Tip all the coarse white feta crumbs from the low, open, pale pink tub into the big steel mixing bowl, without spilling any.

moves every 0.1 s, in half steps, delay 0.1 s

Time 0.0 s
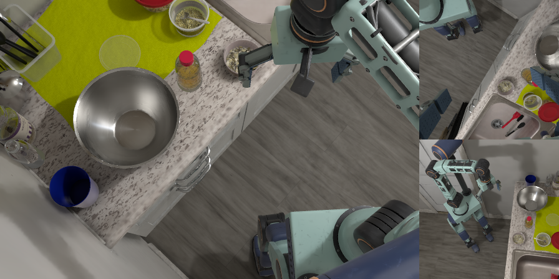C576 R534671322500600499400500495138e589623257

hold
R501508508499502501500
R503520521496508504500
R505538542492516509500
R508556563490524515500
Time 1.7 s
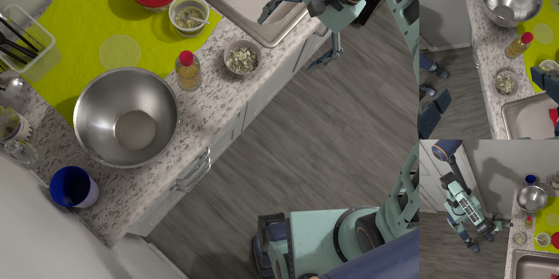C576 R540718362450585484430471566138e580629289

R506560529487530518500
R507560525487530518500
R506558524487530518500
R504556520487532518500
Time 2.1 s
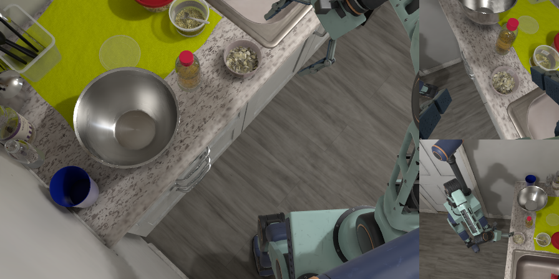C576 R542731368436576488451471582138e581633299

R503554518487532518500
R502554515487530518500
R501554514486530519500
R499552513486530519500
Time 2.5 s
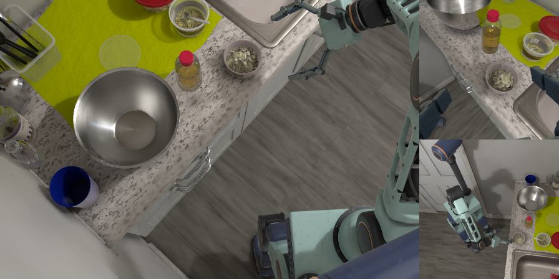C576 R542742372424565497475476594138e583638308

R498550511487530518500e508528536
R496548510487532518500e506528535
R493548507487532518500
R495548506486530519500
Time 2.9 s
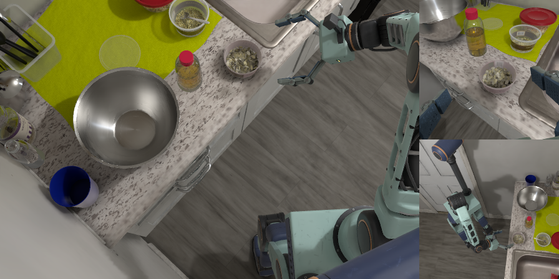C576 R542753375416554509501485599138e585644317

R492546506487528518500
R489542506487528518500
R492534503488524513500
R496522502492516509500
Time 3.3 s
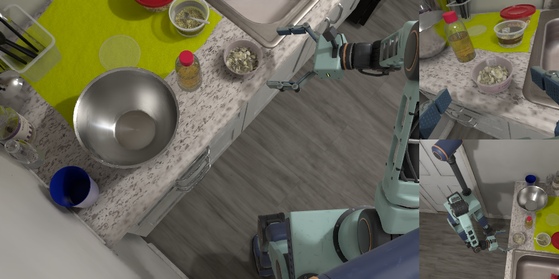C576 R540763376413544522523497597138e589652325

R497512500496508504500
hold
hold
R497500500
R485506505
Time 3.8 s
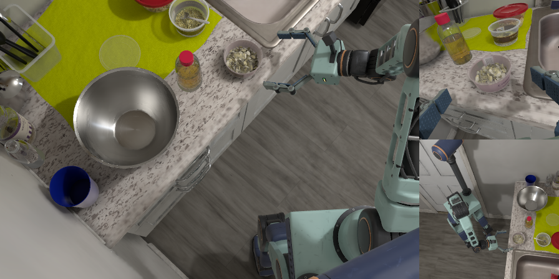C576 R539765376413542525528500596138e590654327

R468516512
R453528517
R442536521
R443536519
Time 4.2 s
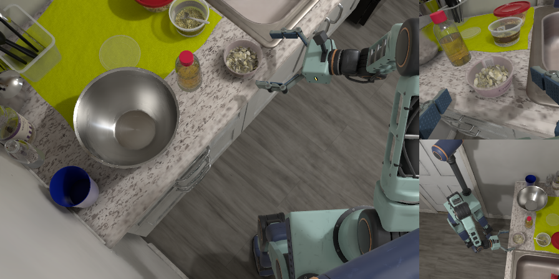C576 R535768378413542525528500596138e587657330

R454530516501502499486
R468520509
R481510507
R492504503
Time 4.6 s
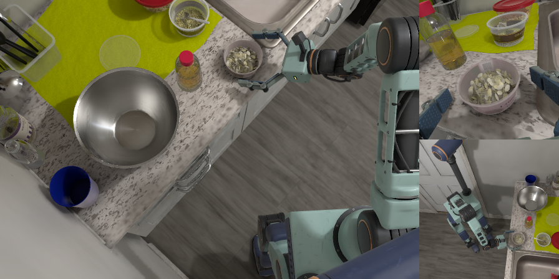C576 R523775382413543526528500596132e583663334

hold
hold
R500500500500500500474
hold
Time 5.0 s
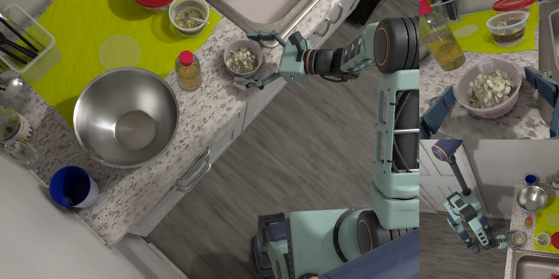C576 R522776382413543526529500596124e582663334

hold
hold
hold
hold
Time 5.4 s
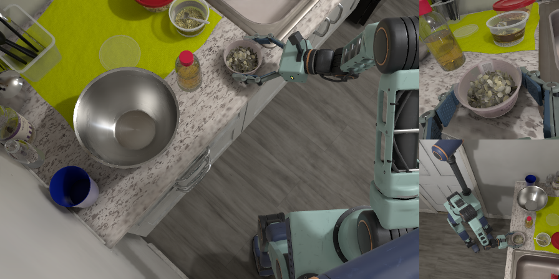C576 R522776382413543526529500596103e582663334

R500500500
hold
hold
R500486500
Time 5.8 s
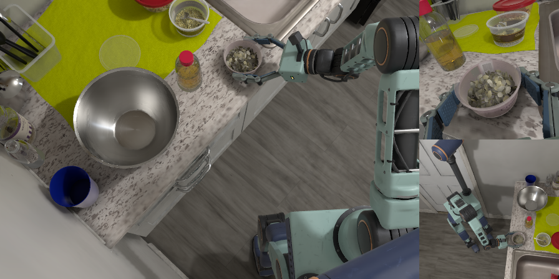C576 R522776382413543526529500596100e582663334

R500468500
R499436499e494454465
R496410496500498500500e493436448
R488394495501494501500e496432438
